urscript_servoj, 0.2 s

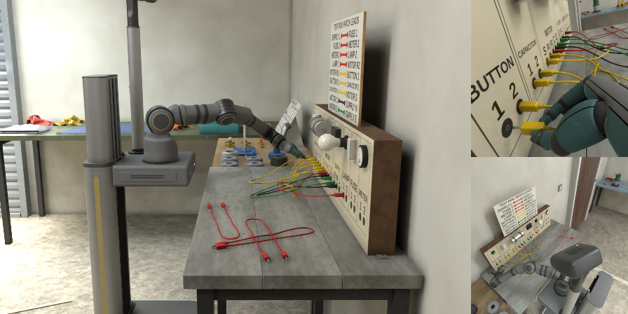R joints -15 81 49 53 64 -92 8, 638 192 78, 84 -11 -54, -13 -99 0, 0, tips 13 28 104, 14 48 105, 5 34 54. Torso joints 563. Base. Camera 365 -1802 499, -1 98 -21, 100 1 0
servoj([-0.2544, 1.4140, 0.8601, 0.9319, 1.1165, -1.6129, 0.1448])
rq_move(255)
set_thumb([0.013, 0.028, 0.104])
set_index([0.014, 0.048, 0.105])
set_middle([0.005, 0.034, 0.054])
set_torso([0.563])
set_base([0.000, 0.000, 0.0000])

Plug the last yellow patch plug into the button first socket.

servoj([-0.2810, 1.4401, 0.8595, 0.8465, 1.1209, -1.5978, 0.0992])
set_thumb([0.014, 0.041, 0.099])
set_index([0.016, 0.036, 0.100])
set_middle([0.004, 0.034, 0.054])
